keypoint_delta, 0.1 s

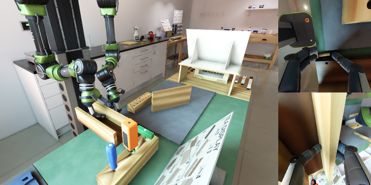R -171 417 592, 46 88 13, 56 -40 73, 13, tips 0 -16 145, 12 13 147, -12 15 147. L -154 517 739, 0 100 -1, 66 0 -75, 38, tips 0 28 145, 12 -27 147, -12 -27 147. Base. Camera 534, -1 46 89, 100 1 0

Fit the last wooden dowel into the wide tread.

R500500500507495510493505491t500505498i500495498m500494498 L500501500494501508506500494t500496500i500505500m500505500 B500500500
